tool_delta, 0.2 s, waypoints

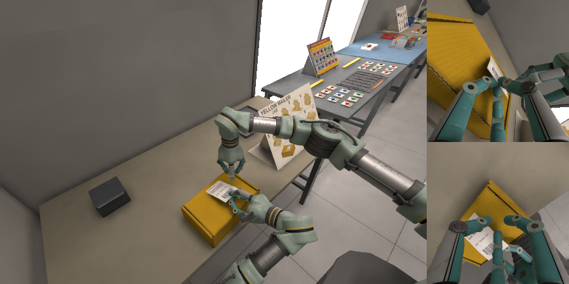R 36 571 497, 3 100 -3, 84 -4 -55, 26, tips 0 -21 147, 18 11 147, -18 11 147. L 32 587 402, -71 27 66, -19 -96 19, 0, tips 0 8 146, 6 -4 146, -6 -4 146. Base. Camera 703, -4 64 77, 100 6 0

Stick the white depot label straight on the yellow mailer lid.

R440473503505500523501t500500500i500500500m500500500 L499488499517500501500t500491495i490506493m509506494 B500500500
